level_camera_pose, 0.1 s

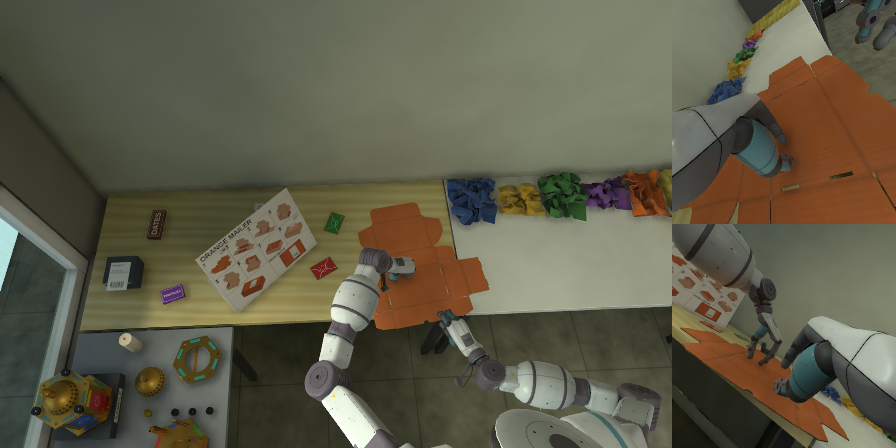R 360 1696 517, -30 70 64, -30 -71 64, 11, tips 22 36 153, 23 80 155, 9 55 93. L 227 1754 703, 0 100 0, -93 0 -36, 11, tips 22 -37 153, 23 -81 155, 8 -55 93. Base. Camera 2578, -1 88 47, 100 1 0
R590924379470570564470429564011t500500500i500500500m500500500 L557939426500600500407500464011t500500500i500500500m500500500 B500500500

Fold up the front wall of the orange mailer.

R589926379470570564470429564011m499500500 L557941426499600500407499464016i498489502m500501500
